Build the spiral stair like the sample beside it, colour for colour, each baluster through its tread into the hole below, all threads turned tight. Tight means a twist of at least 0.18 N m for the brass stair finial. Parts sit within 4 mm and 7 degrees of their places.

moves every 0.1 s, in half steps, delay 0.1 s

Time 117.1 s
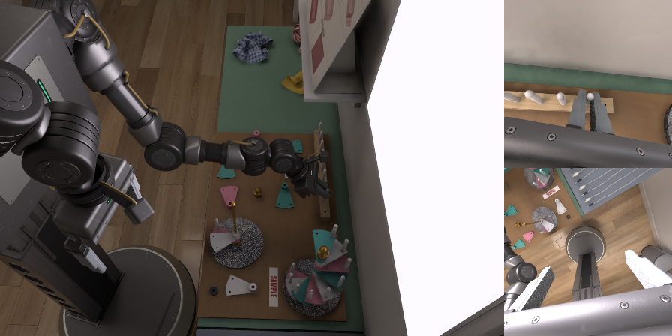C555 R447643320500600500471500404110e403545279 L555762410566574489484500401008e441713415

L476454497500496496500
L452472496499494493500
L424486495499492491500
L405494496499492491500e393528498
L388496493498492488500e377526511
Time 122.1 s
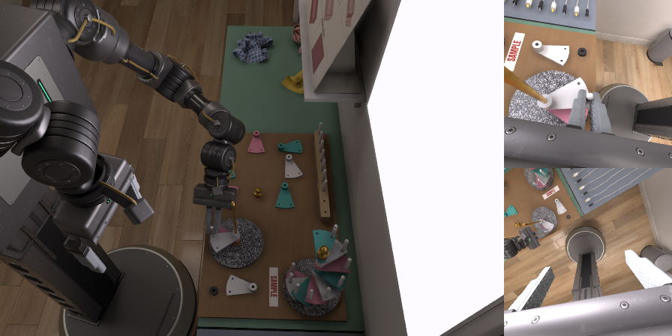C555 R447643320500600500471500404110e403545279 L470761376490575434401500516008e440706470

hold
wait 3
L499500502
hold
hold
hold
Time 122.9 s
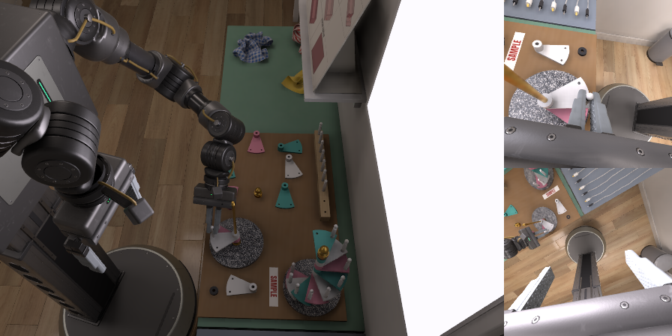C555 R447643320500600500471500404110e403545279 L470761377490575434401500516008e440706471

L500500500500500500516
hold
hold
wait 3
L499496502
L501488509
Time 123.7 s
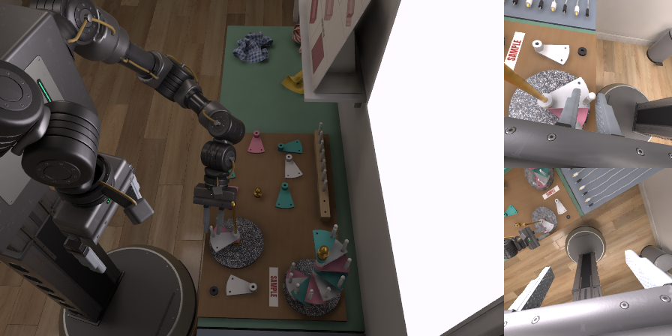C555 R447643320500600500471500404110e403545279 L470760377490575434401500516024e440706471

L502476520
L505464535
L506466548500498500500
L509478564500494500500
L507494578497494501512
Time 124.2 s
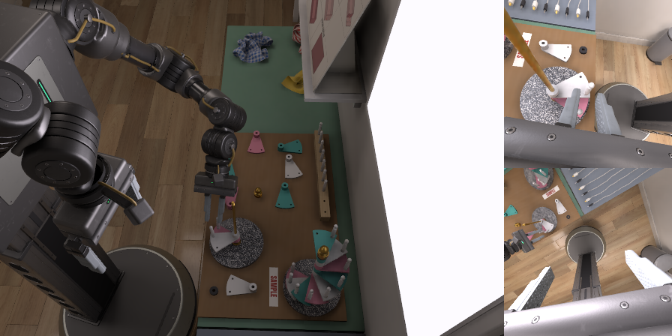C555 R447643320500600500471500404110e403545279 L471753386491575434401501515024e440700481

L509508594498492499500
L508518603500492500500
L508520603500492500500
L510522603500490500500
L509522605500490500500
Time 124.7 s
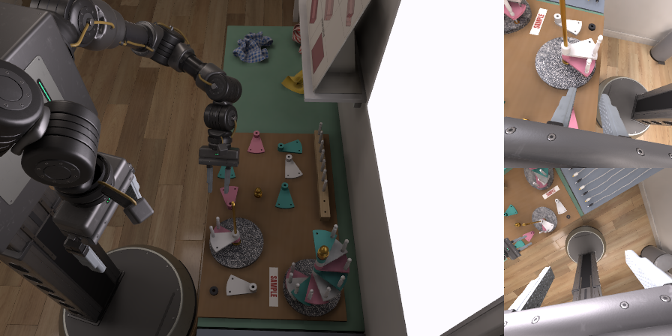C555 R447643320500600500471500404110e403545279 L474756412496574433400500507036e431689498

L509520605500490500500
L510520603500492500500
L510520603500492500500e482470529
L510520599500490500500
L506524580502492501500
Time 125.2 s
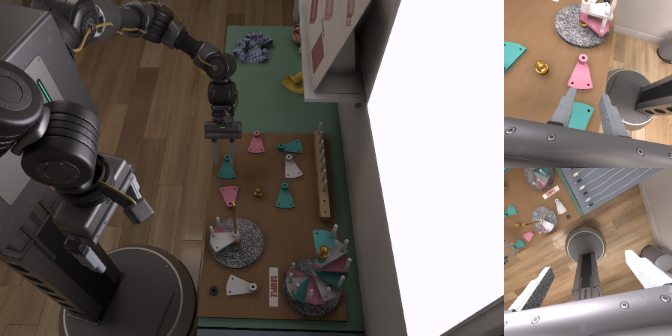C555 R447643320500600500471500404110e403545279 L476762440501574433400500498036e425680508

L505532558502494501500
L502536533500494500500
L502532516
L501522503
hold
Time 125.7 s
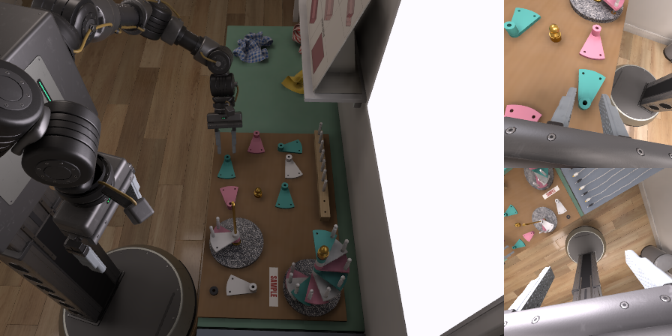C555 R447643320500600500471500404110e403545279 L477770452504574433400500494036e425681507

hold
hold
L499510502
L499522502
L498528499
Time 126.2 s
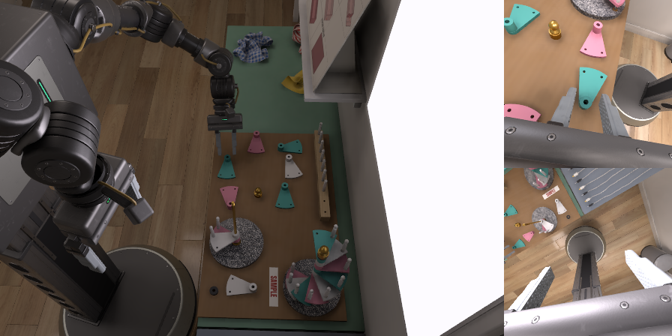C555 R447643320500600500471500404110e403545279 L477772452504574433400500493036e425683506

L499528497
L501520498
L500512500502500501464
hold
L500500500500500500500
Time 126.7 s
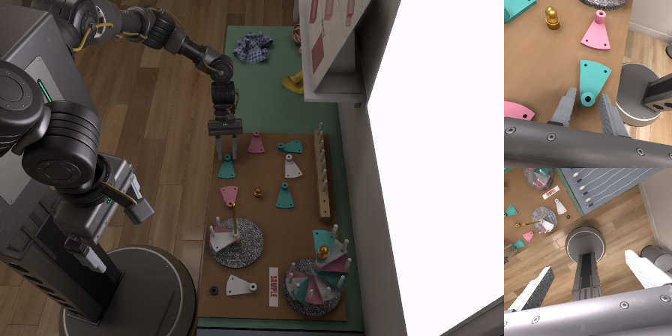C555 R447643320500600500471500404110e403545279 L477778452504574433400500494026e427685503

hold
hold
L500490500
L498474499500502500500
L496454494500512500500
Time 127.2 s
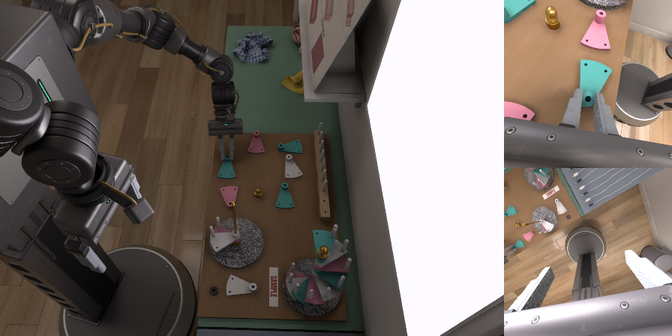C555 R447643320500600500471500404110e403545279 L477776452504574433400500494018e426684505

L493436486500522500500
L486424466500532500500
L479422444499536502500
L479430429499536502500
L482436417497534501500
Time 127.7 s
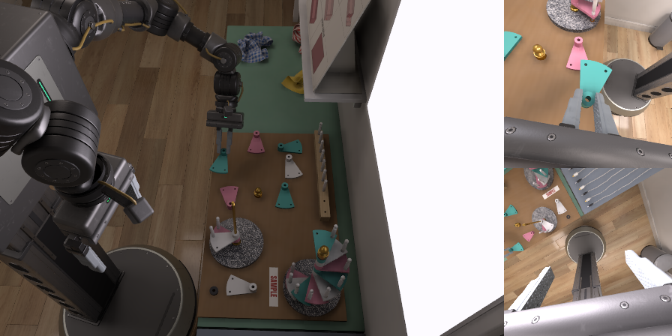C555 R447643320500600500471500404110e403545279 L474758443488575435402500519018e433676508

L488438413498528499500
L497436410500524500500e560492475
L504436411499520502500e571486468
L512436412499516502500e573486463
L518438412499512502500e577482460
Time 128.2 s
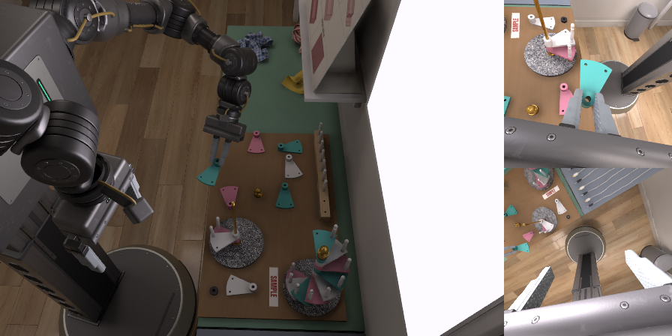C555 R447643320500600500471500404110e403545279 L472741419473575439409500541018e449675500

L523436412498510499500e581476455
L525434411498508499500e580470451
L526434414500508500500e579468444
L528436414500508500500e578466435
L529438417500506500500e570466434
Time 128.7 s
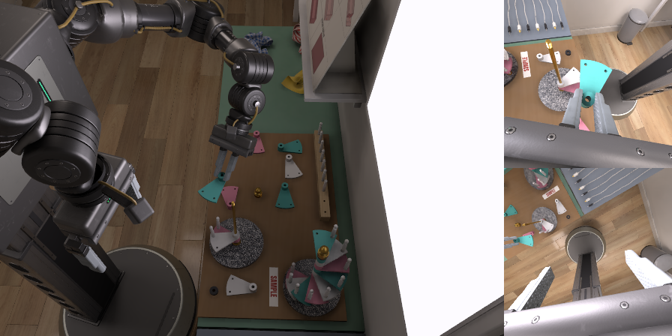C555 R447643320500600500471500404110e403545279 L479724396467575442413500549018e471667485

L527442423500504500500e562464439
L520454435499504502500e549470444
L515476452498504499500
L511498468498504499500
L505514483
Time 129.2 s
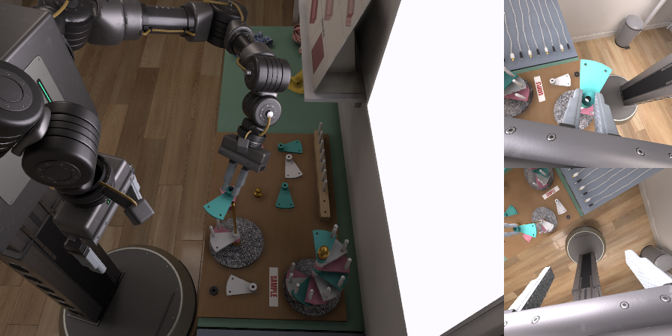C555 R447643320500600500471500404110e403545279 L485713378465574443415500553018e482662471

L502520496
L500516500
hold
hold
hold
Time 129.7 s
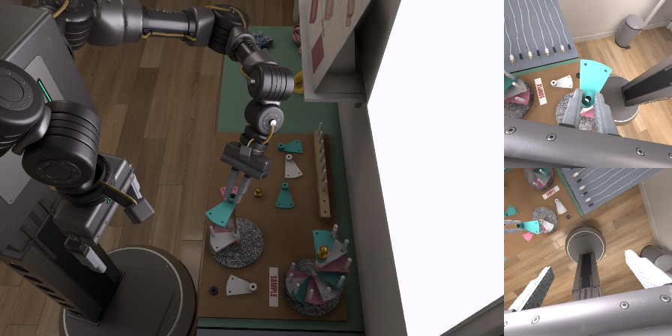C555 R447643320500600500471500404110e403545279 L485716377464574443415500553018e482663470

L499504502502502501500
L501508503
L502512501
L500514500
L500516500
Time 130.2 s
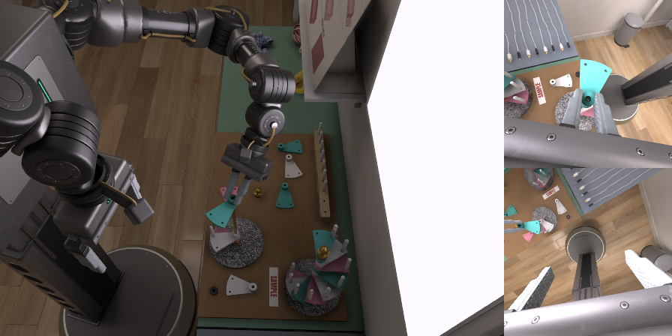C555 R447643320500600500471500404110e403545279 L485718377463574444416499554018e482664470

L500518500
L500524500
L500532500
L500550500
L498566499
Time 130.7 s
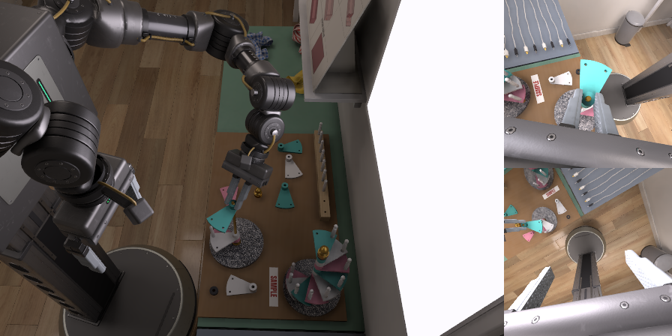C555 R447643320500600500471500404110e403545279 L485727377463574444416499554018e481668468

L500572500
L500574500
L500576500
L500574500
L499572502
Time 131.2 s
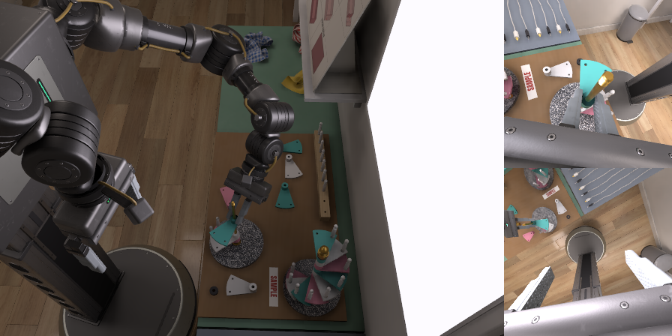C555 R447643320500600500471500404110e403545279 L485747377463574444416499554018e478676464

L500568500
L500552500
L498532499
L499516502
L500508500
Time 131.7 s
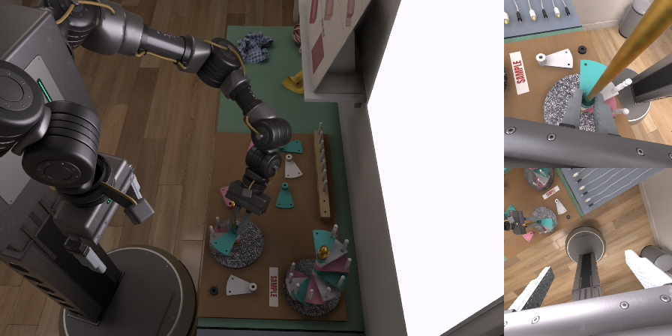C555 R447643320500600500471500404110e403545279 L485759377463574444416499554018e476681460

hold
L498500499
hold
hold
L500500500500500500514
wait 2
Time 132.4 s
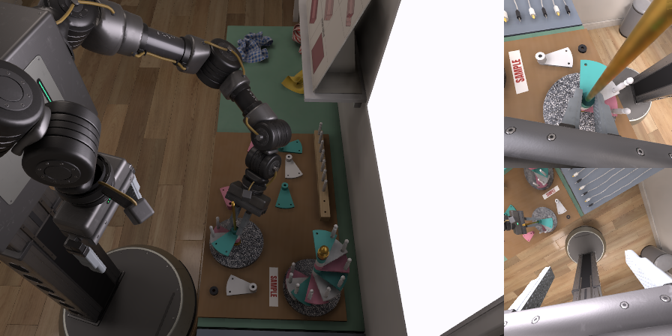C555 R447643320500600500471500404110e403545279 L485760377464574444416499554024e476681459

hold
L499498502
L504490506
L509482515500498500500
L519470527500490500500
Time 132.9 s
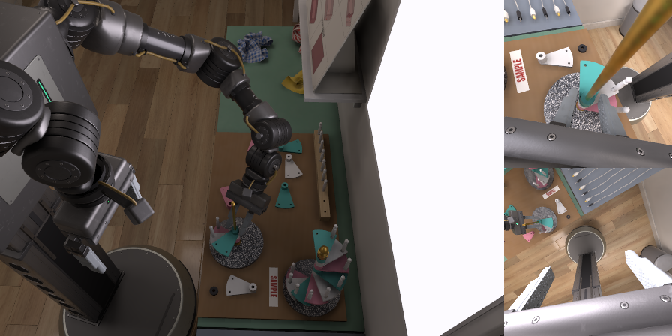C555 R447643320500600500471500404110e403545279 L486758379464574444416499554032e476680461

L528462542500478500500
L538472561497466501500
L547486580495454502492
L553498588495450502500
L555502589496450500500e451486579
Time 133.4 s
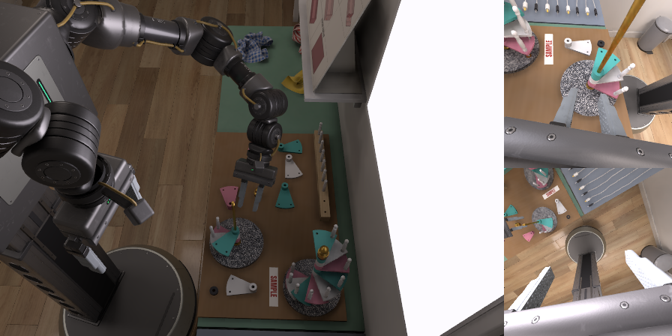C555 R447643320500600500471500404110e403545278 L497752396484573433403499522025e467677481

L556504590496450498500
L555506589494450498500
L556506592494448500500
L554506591496450500500
L556506592496450498500
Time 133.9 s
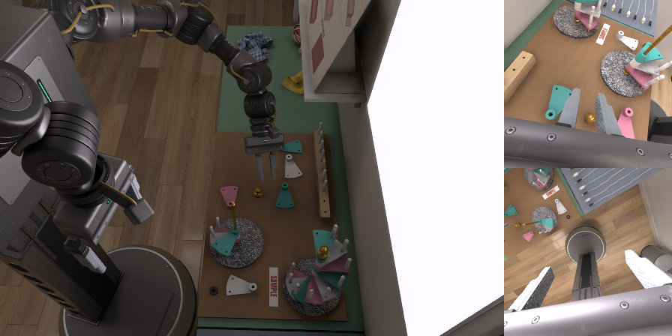C555 R447643320500600500471500404110e403545278 L512754421517570430403499475024e454674498

L556506592495448496500
L556506592497448497500
L555506594497448497500
L556504592497450497500
L555506594497450497500
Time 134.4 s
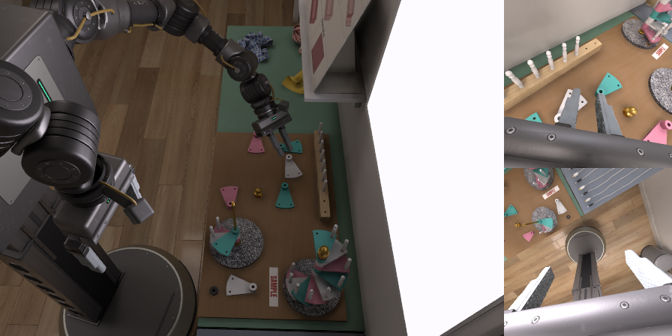C555 R447643320500600500471500404110e403545279 L527755446549567444425500433024e444674504

L556506592498448495500e483506504
L554506591498448495500
L554506591498450495500
L552508586498452495500
L549514565500456496500
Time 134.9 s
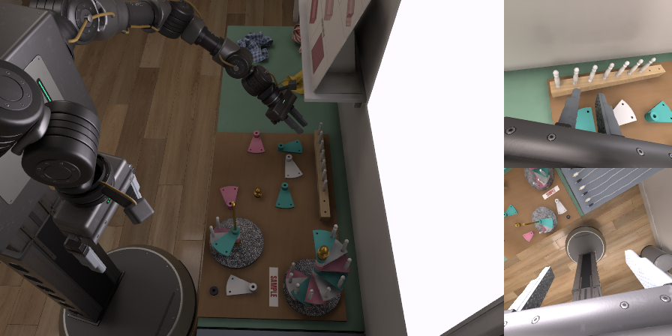C555 R447643320500600500471500404110e403545279 L542757471572563472464500407024e441677503

L547520543499462497500
L537520520501474498500
L523516503501486498500
L512508496
hold
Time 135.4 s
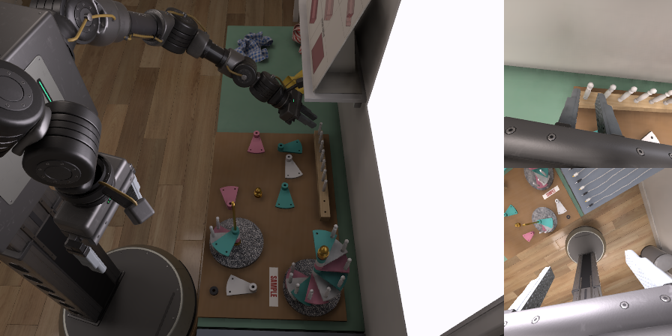C555 R447643320500600500471500404110e403545279 L551761477578561487484500401024e444684496

hold
hold
L510508497
L519516495
L525518493
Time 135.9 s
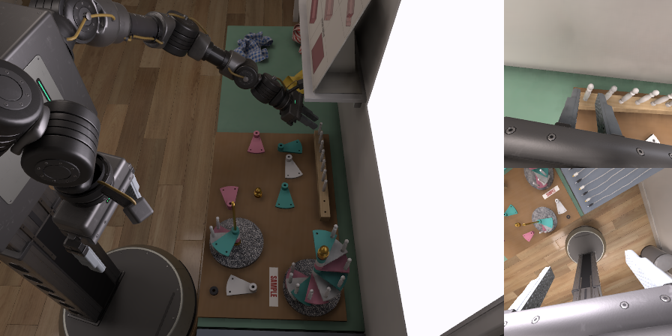C555 R447643320500600500471500404110e403545279 L553763477578561487484500401024e446686493

L524518495
L517514496
L509508499
L503502499
L500500500
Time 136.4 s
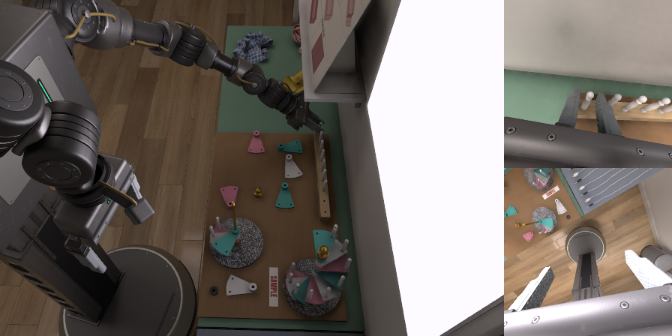C555 R447643320500600500471500404110e403545279 L557766476578561487484500401024e450688488

L500500500
L500500500500500500476
hold
hold
hold
hold
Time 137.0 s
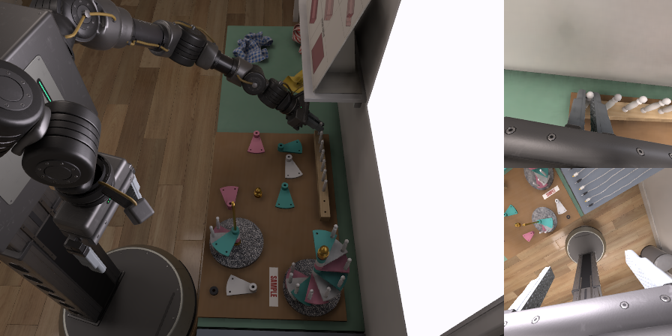C555 R447643320500600500471500404110e403545279 L557766476578561487484500401008e450688488

hold
L500494500
L500482500
L500464500
L499448497500502500500
L489444489500508500500
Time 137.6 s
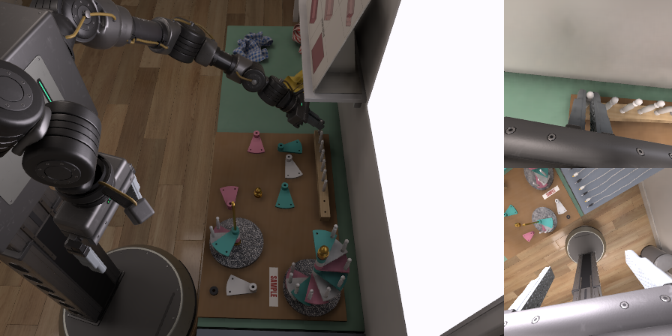C555 R447643320500600500471500404110e403545279 L557760476578561487484500401008e448684493

L475456472500512500500
L459466453500518500500e477470540
L441472433500522500500e475470540
L429472424500524500500
L425474418500526500500
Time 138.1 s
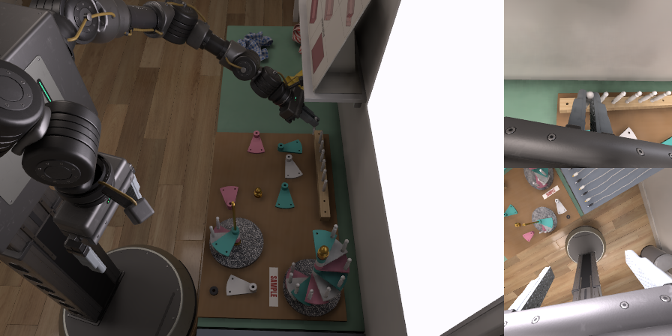C555 R447643320500600500471500404110e403545279 L546750464575562476469500405008e442676504

L427474419498526499500
L424472415498526499500
L424472417500526500500
L425474418500526500500
L425472418499526502500
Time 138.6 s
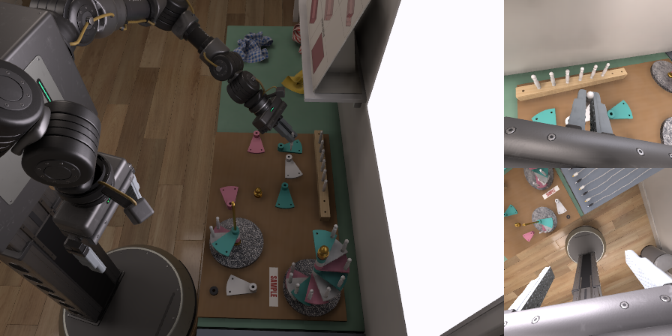C555 R447643320500600500471500404110e403545279 L525742442567562459448501415008e437671509

L427472419499526502500
L425474418500526500500
L424474417498526499500
L425472418498526499500
L427472419500526500500e509506493
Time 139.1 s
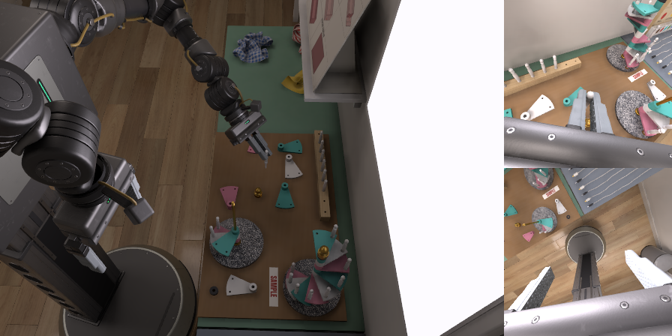C555 R447643320500600500471500404110e403545279 L505735420556562444429500429008e435671510

L425474418500526500500
L425476418499526502500
L425478413499526502500
L429482415500526500500
L434492413500528500500
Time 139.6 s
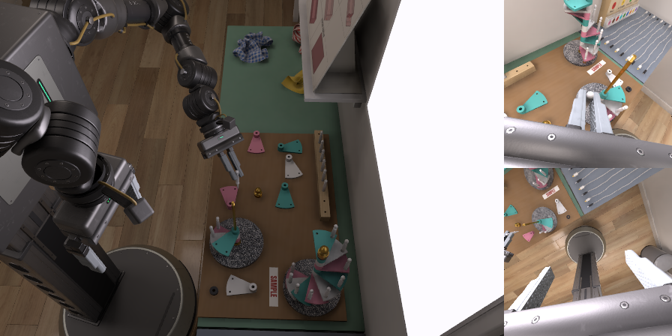C555 R447643320500600500471500404110e403545279 L485728397541562433414500448008e439678504

L441504407500530500500
L456522411500528500500
L477544419500524500500
L493558432499522502500
L498566447499520502500
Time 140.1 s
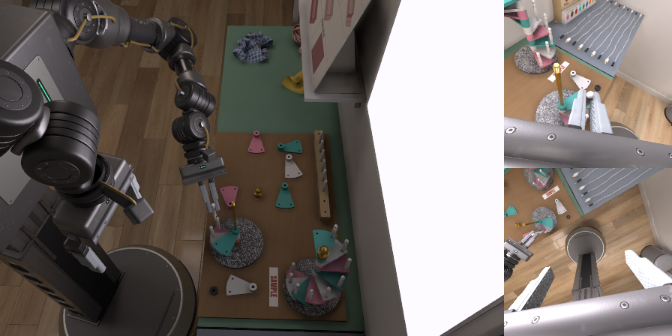C555 R447643320500600500471500404110e403545279 L473735373523561424404500471008e444693487

L498558469500516500500
L499542487
L501524498500504500500
L499510502
hold
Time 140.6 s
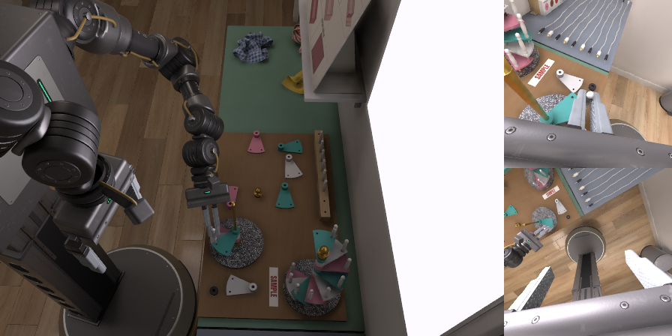C555 R447643320500600500471500404110e403545279 L473746367514561422402500482008e444697482

hold
hold
L500500500
L500504500503500499500
L500508500
L500510500
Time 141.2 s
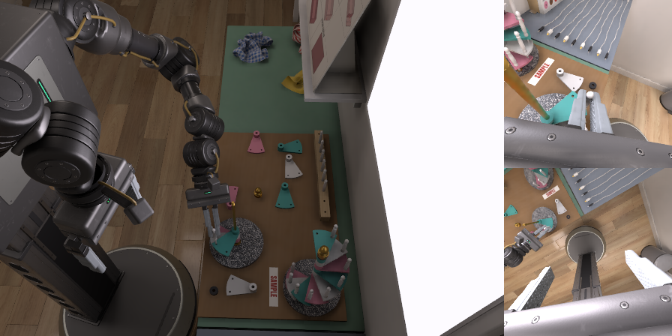C555 R447643320500600500471500404110e403545279 L473747367515562423402500482008e444697481

L500510500
L500510500
L500510500
L500510500
L501510498
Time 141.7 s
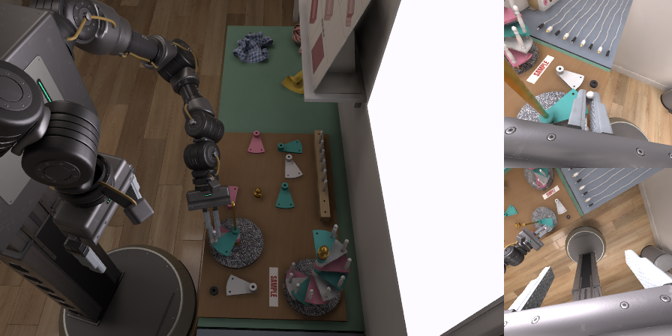C555 R447643320500600500471500404110e403545279 L473750368515562423402500482008e443698481

L501510498
L500510500
L500510500
L500510500
L500510500
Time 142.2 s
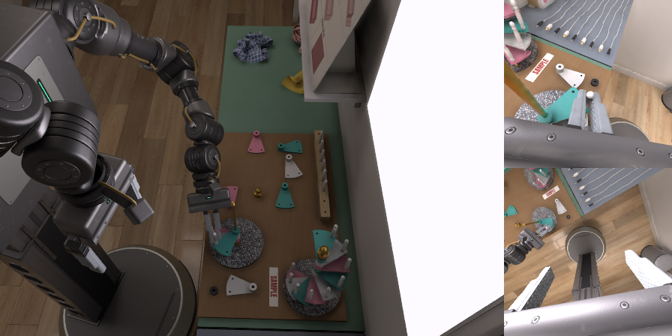C555 R447643320500600500471500404110e403545279 L473753367515562423402500482008e443699480

L500510500
L499508502
L499506502
hold
hold
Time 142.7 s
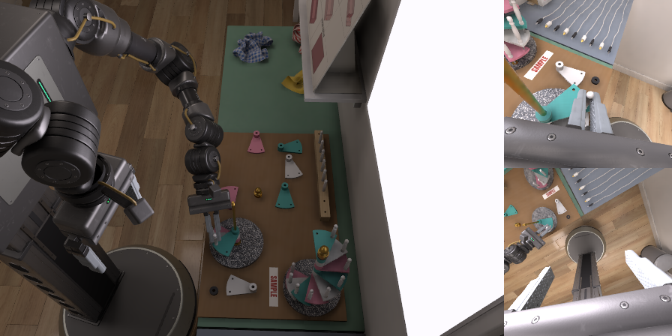C555 R447643320500600500471500404110e403545279 L473755367515562423402500482008e442700479

hold
L500500500500500500516
hold
hold
hold
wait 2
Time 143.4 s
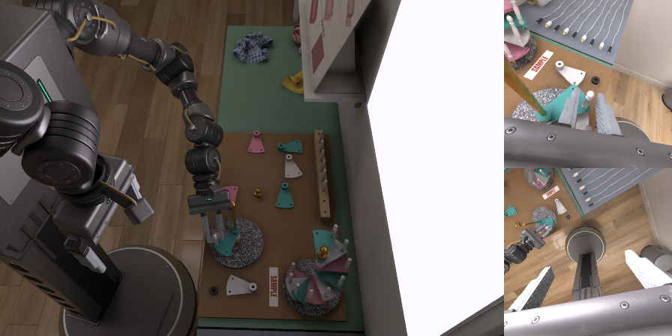C555 R447643320500600500471500404110e403545279 L473755367515562423402500482024e442700479

L498496504
L497488514
L494478530e504476532
L492466546
L500470565502502501500
L511486580504502502500
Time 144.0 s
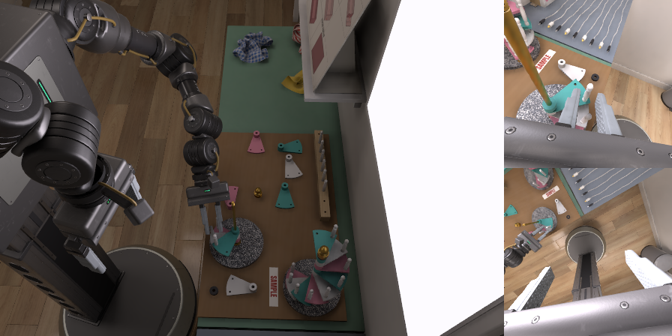C555 R447643320500600500471500404110e403545279 L472749375515562423402500482024e442692489

L522502595504504502512
L530514607504504502500
L535520611504504500500
L533520610504504500500
L533520610504504502500
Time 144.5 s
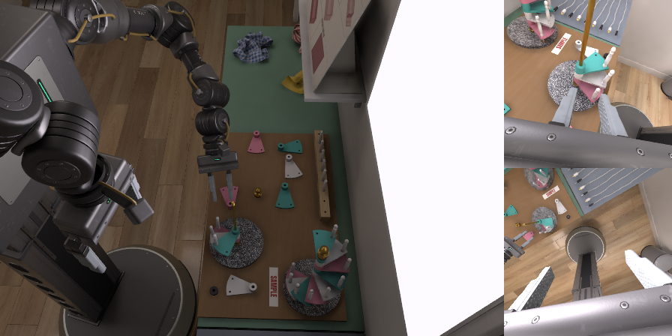C555 R447643320500600500471500404110e403545279 L479751403512566425401500485036e441677504

L533520610506504502500
L535520611506502500500
L534520609506502500500
L533520610506504500500
L534518613504504500500
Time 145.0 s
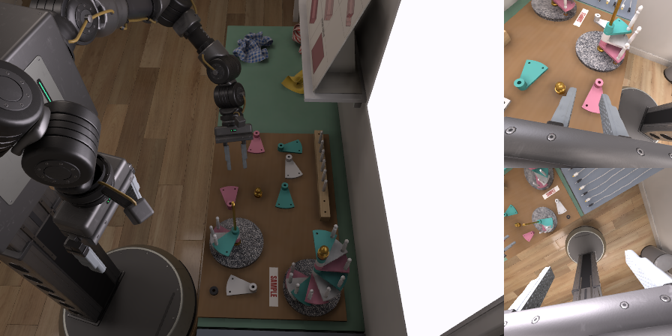C555 R447643320500600500471500404110e403545279 L488757433509569428401500488036e441667509

L533520610504504500500
L533520610506504500500
L534520609506504502500
L534520607506502502500
L530524592506502500500
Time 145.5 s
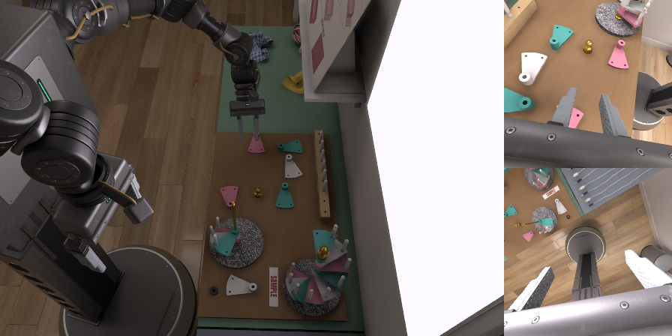C555 R447643320500600500471500404110e403545279 L497762464506572431400500491036e447666506

L522532569
L513534542504502500500
L507532520
L500524504502502501500
hold
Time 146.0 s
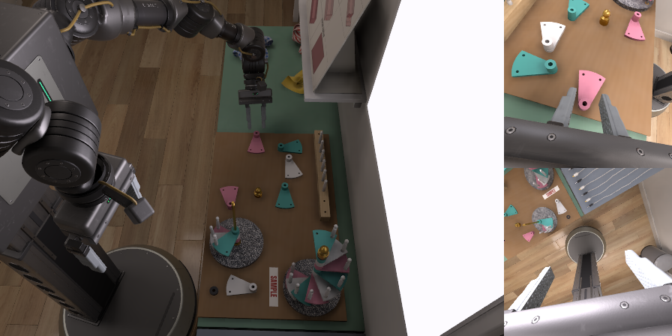C555 R447643320500600500471500404110e403545279 L501770478505574433400500493036e457672496

hold
hold
hold
hold
L501514498
L501524498
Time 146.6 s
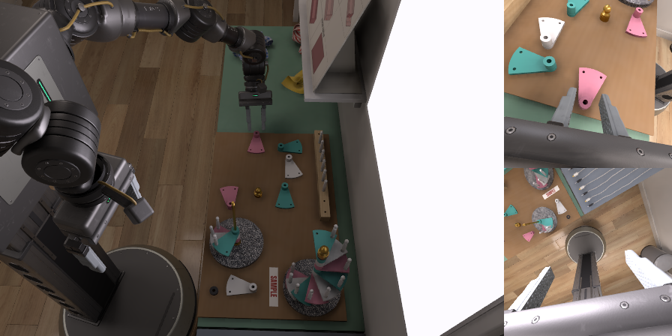C555 R447643320500600500471500404110e403545279 L501771478504574433400500493036e458674494

L501528498
L500528500
L500520500
L500510500
L500504500
